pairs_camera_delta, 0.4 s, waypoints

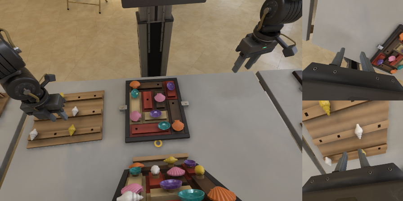R -348 65 581, 0 54 84, 99 -10 7, 32. L 341 -126 576, -1 55 84, -95 27 -18, 47. Camera 1393, 1 -54 -84

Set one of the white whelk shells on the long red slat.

R: position x=-107 y=+45 z=-16 rotation rx=+0.0 ry=-0.6 rz=-0.2 | L: position x=+0 y=+0 z=+0
